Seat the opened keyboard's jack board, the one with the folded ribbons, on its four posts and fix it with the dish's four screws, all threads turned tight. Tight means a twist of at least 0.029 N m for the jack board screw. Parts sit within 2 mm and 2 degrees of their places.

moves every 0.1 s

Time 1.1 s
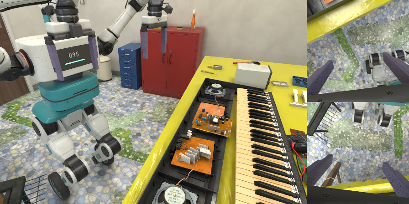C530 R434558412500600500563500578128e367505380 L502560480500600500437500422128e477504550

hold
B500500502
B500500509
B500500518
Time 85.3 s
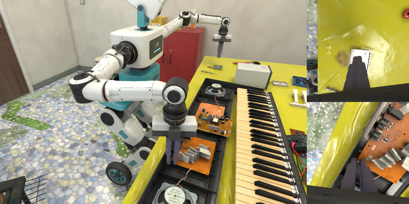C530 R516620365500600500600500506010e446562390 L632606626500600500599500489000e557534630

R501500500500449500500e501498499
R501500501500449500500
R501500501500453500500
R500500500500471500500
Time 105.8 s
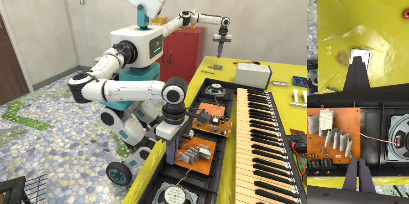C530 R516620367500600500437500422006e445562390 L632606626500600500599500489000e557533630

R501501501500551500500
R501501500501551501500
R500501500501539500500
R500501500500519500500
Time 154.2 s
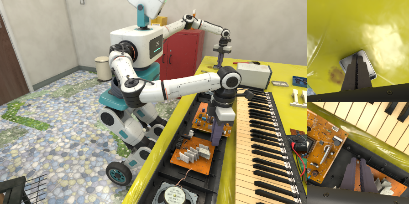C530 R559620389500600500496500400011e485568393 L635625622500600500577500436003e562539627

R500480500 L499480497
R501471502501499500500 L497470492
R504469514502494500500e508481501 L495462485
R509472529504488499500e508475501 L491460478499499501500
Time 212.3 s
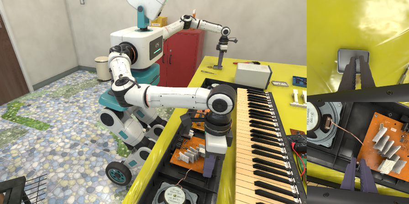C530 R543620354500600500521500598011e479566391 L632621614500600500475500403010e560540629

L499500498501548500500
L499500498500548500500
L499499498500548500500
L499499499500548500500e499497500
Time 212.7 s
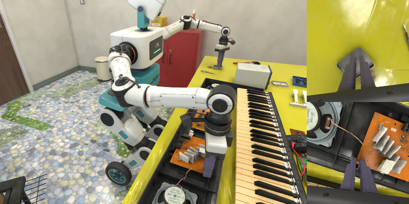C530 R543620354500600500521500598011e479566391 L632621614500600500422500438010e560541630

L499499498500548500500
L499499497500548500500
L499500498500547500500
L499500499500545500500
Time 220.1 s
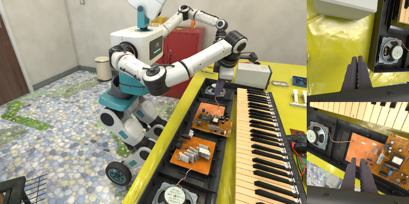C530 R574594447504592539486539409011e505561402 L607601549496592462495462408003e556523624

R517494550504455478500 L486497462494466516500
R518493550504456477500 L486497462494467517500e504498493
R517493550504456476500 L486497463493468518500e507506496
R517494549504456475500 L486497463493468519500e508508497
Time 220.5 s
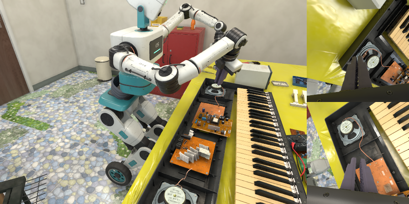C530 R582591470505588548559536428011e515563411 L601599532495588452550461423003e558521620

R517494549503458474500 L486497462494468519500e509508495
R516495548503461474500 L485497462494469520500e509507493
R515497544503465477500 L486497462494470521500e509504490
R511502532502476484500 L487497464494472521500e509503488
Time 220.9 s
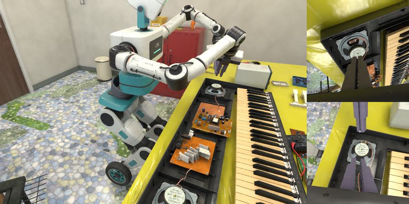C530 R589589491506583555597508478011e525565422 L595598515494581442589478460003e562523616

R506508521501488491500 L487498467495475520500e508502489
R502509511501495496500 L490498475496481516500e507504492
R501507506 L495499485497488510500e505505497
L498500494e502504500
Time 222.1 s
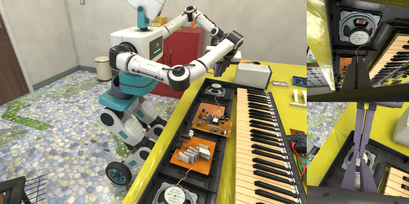C530 R590593498506582557599500489011e526568425 L591597503493576435599500490003e565524612

R500506503
R500506504
R500505503
R500503502
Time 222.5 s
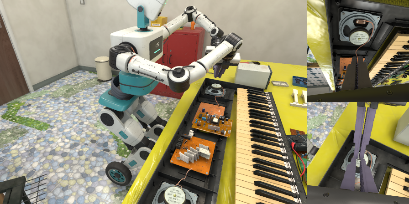C530 R590596499506582557599500489011e526570426 L591597503493576435599500490003e565524612

R500502501
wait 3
R500500500500500500496
hold
hold
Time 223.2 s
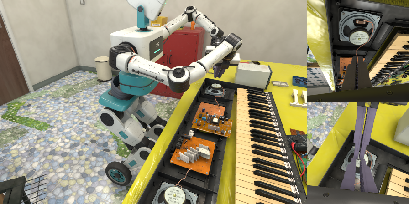C530 R590596499506582557599500489011e526570426 L591597503493576435599500490003e565524612

hold
hold
hold
R500500500500500500497
hold
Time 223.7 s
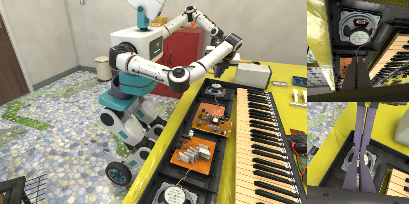C530 R590596499506582557599500489006e526570426 L591597503493576435599500489003e565524612

hold
R500500500500500500507 L500500500500500500506
hold
hold
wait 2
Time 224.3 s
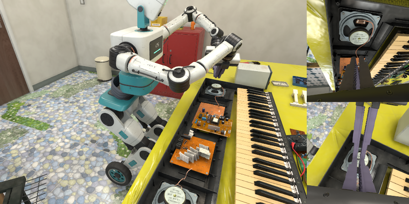C530 R590596499506582557599500489006e526570426 L591597503493576435599500489008e565524612

hold
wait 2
R500498499
R499496496500501500500 L500499501
R496494489499504503500 L500498505502501499500
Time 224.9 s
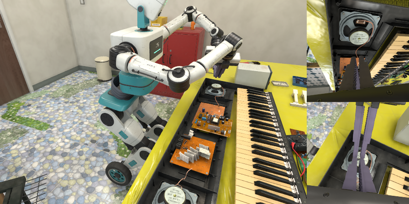C530 R590595498506582557599501488006e526569425 L591597504493576436599500489008e565524612

R490494481498508506500 L499496511504503497500
R481497469496518512500 L499490525510508493500
R472502456494527518500 L498484539515513489500
R467505450493531520500 L498481547518516488500
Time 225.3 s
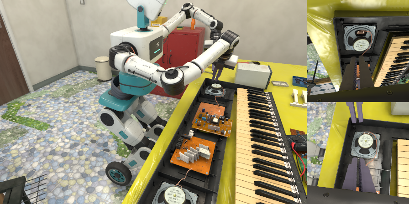C530 R580594482506587549588518457006e519567416 L590592517495587450596490474008e560519615

R466506448493533520500 L498481551520518489500
R466505447492535519500 L498480552521519491500
R466505447492536518500 L498480552521520492500e488489503
R466505447492536516500 L498480552521520493500e490491502
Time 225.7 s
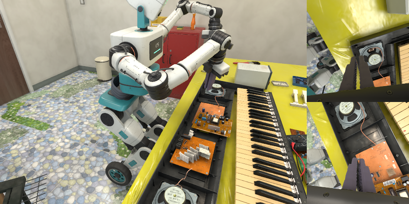C530 R566597459505593536546530416006e505565403 L589583539498598479583490445008e553514618

R465506447491537515500 L498481549520519495500
R465506447491538514500 L499484538516515497500
R466505447491538512500 L499490526511510499500
R466505447491538511500 L500495513506505500500
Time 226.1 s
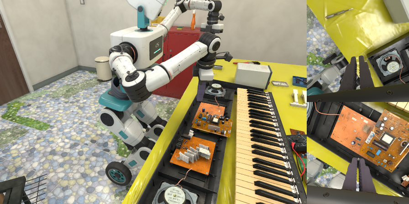C530 R551599435503598521486521403006e487562393 L588577554500600499570499428008e550511619

R466505447491538509500 L500499504503502500500
R466505447491539507500
R467506449491538506500
R470508454491534505500
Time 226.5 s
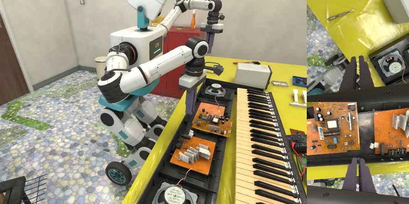C530 R536602412501600506433505426006e469561389 L588577554500600500569500428008e550510618

R475511461492529503500
R484517476495518501500
R493522490498508501500
R499520497
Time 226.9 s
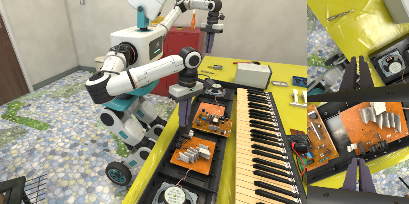C530 R530608403500600500418500443006e459562389 L588577554500600500569500428008e550510618

R500514499
R500506500
hold
hold
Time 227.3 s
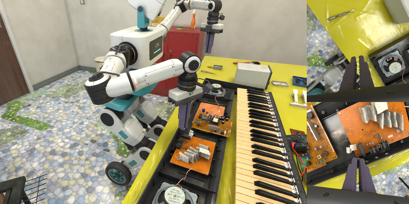C530 R530612403500600500418500443006e459562389 L588577554500600500569500428008e550510618

R501501500500500499500
R502502499
R502504499
R502506500
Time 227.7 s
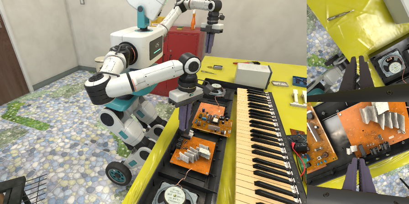C530 R531614403500600500418500443006e458563389 L588577554500600500569500428008e550510618

R501508500
R500509500
R500509500
R500507500
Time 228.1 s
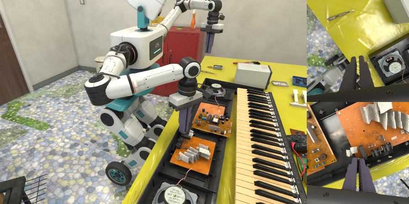C530 R531617403500600500418500443006e458563389 L588577554500600500569500428008e550510618

R500506500
R500505500
R500503500
R500502500
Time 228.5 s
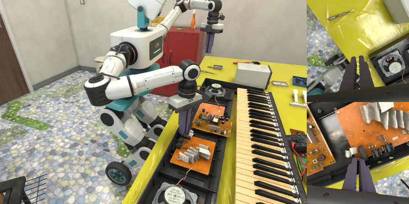C530 R531619403500600500418500443006e458564389 L588577554500600500569500428008e550510618

hold
hold
R502500501501523500500
R504500502501546500500e504499500
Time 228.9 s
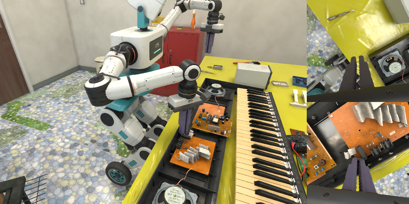C530 R531619403500600500410500456006e458564389 L588577554500600500569500428008e550510618

R505500501500553500500e503497499
R505500501500549500500 L500500500
R503499500500531500500
hold
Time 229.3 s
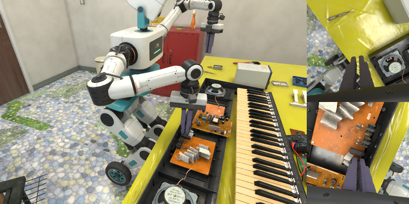C530 R533619403500600500402500522006e460563389 L588577554500600500569500428008e550511618

hold
R501500500500500499500
hold
hold
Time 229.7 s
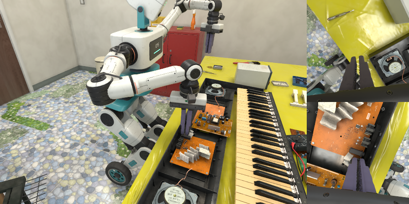C530 R533619403500600500402500522006e460563389 L588577554500600500569500428008e550511618

R501500500500500500510
R501500500500500500504
R500500500500496500500
R499500501500478499500
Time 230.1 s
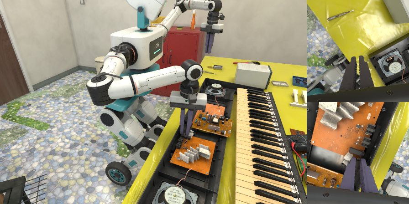C530 R532619403500600500402500520012e460563389 L588577554500600500569500428008e550511618

R498500500500458499500
R496501499500450500500
R496501499500453500500
R497501500500470500500
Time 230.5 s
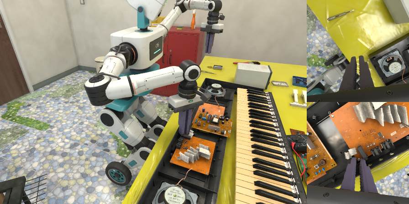C530 R531619403501600500411501455010e458564389 L588577554500600500569500428008e550511618

R499500500
hold
hold
R500500500500500500496
hold
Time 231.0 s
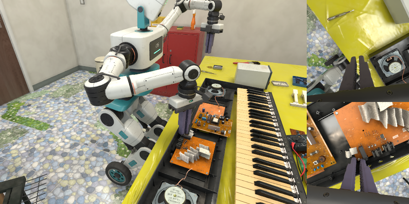C530 R531619403501600500416501446010e458564389 L588577554500600500569500428008e550511618

hold
hold
R501500500500504500500
R502500501500522500500
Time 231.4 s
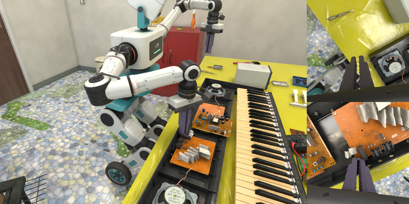C530 R531619403500600500412500453006e458564389 L588577554500600500569500428008e550511618

R504500501500541500500
R504500501500549500500
R504500500500547500500
R503500500500530500500
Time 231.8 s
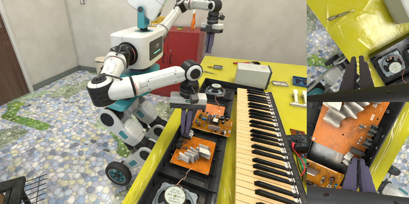C530 R533619403500600500402500518006e460564389 L588577554500600500569500428008e550511618

hold
R500500500500501499500
hold
hold
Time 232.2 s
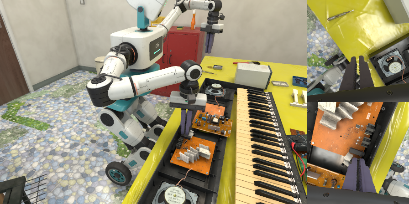C530 R533619403501600500402501522006e459564389 L588577554500600500569500428008e550511618

R500500500500500500504
hold
R500500500500496500500
R498500500500478500500e498496500
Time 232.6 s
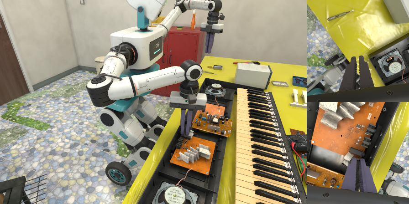C530 R533619403501600500401501515010e459564389 L588577554500600500569500428008e550511618

R497500500500459500500
R496500499500451500500
R496501499500453500500
R498500499500470500500
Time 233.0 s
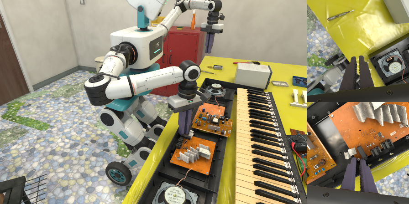C530 R531619403501600500414501450010e458564389 L588577554500600500569500428008e550510618

hold
hold
R500500500500500500500
hold
R500500500500500500496
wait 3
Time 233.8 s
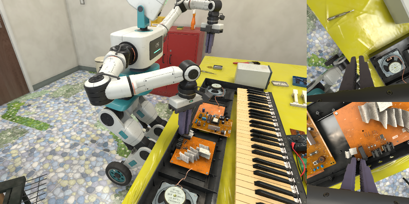C530 R531619403500600500416500446006e458564389 L588577554500600500569500428008e550510618

hold
hold
R500500501500504500500
R502500501500522500500
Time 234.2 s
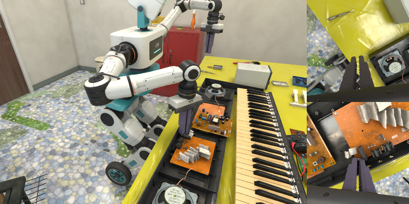C530 R531619403500600500414500449006e458564389 L588577554500600500569500428008e550510618

R503500501500541500500
R504500501500549500500
R504500501500547500500
R503500500500530500500
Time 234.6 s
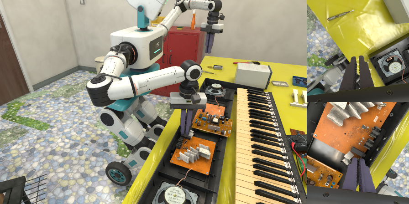C530 R532619403500600500400500505006e460564389 L588577554500600500569500428008e550510618

hold
hold
hold
R500500501501500499504
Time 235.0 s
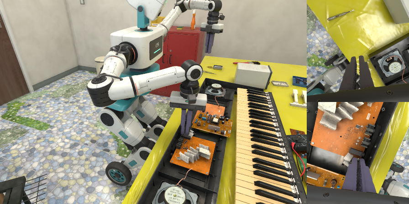C530 R533619403500600500402500522006e460564389 L588577554500600500569500428008e550510618

hold
R499500501500488500500
R497500500499467500500e499496500
R496500499499453500500
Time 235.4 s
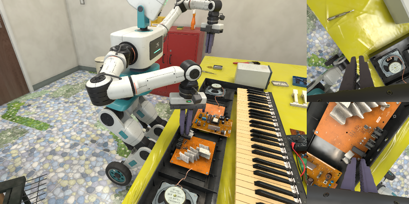C530 R532619403501600500401501489010e459564389 L588577554500600500569500428008e550510618

R496500498500450500500
R497501499500461500500
R498500499500481500500
hold
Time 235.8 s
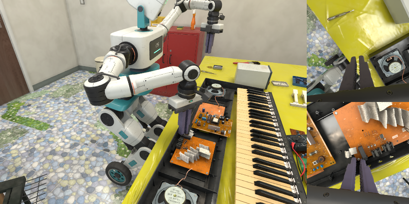C530 R531619403501600500416501446010e457563389 L588577554500600500569500428008e550510618

R500500500
hold
R500500500500500500496
hold
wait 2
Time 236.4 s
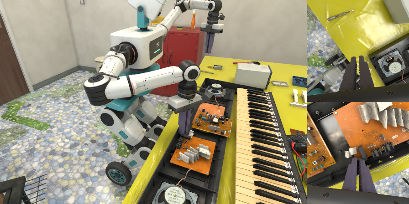C530 R531619403501600500416501446006e457563389 L588577554500600500569500428008e550510618

hold
hold
R501500500500512500500
R503500501500533500500
R504500501500547500500
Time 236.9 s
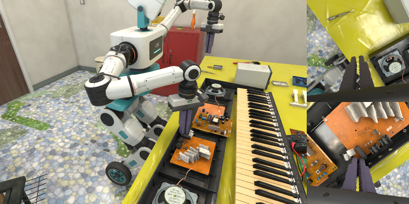C530 R532619403501600500403501477006e458564389 L588577554500600500569500428008e550510618

R504500500500551500500
R503500500500539500500
R502500500500518500500
R501500500500505500500
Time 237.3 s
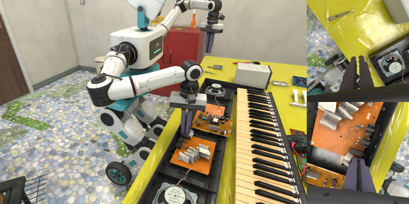C530 R533619403500600500402500522006e460564389 L588577554500600500569500428008e550510618

hold
hold
R500500500500499500504
hold
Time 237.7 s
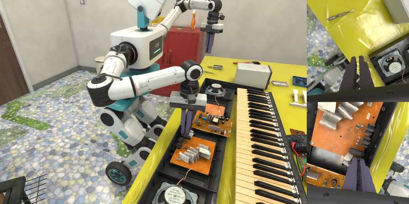C530 R533619403500600500402500522006e460564389 L588577554500600500569500428008e550510618

R499500500500488500500
R498500500500468500500
R496500500500454500500e496497500
R495500499500449500500e495496500
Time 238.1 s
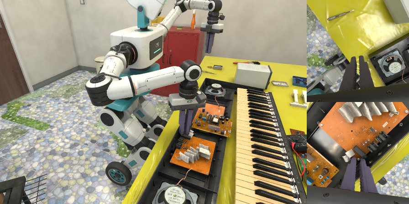C530 R532619403500600500402500480010e459564389 L588577554500600500569500428008e550510618

R497500499500460499500e495497500
R499501500500481500500
hold
R500500500
hold
R500500500500500500496
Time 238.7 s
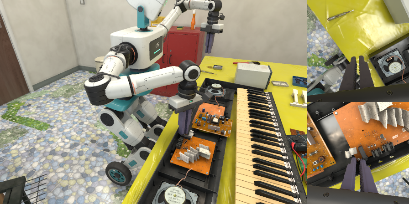C530 R531620403500600500416500447010e458563389 L588577554500600500569500428008e550510618

hold
hold
R500500500
R501500500500512500500
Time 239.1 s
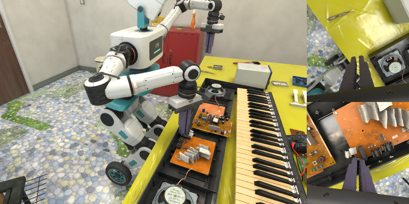C530 R531620403500600500416500446006e458563389 L588577554500600500569500428008e550510618

R502500501500533500500
R504500501500547500500
R504500500500551500500
R503500500500539500500
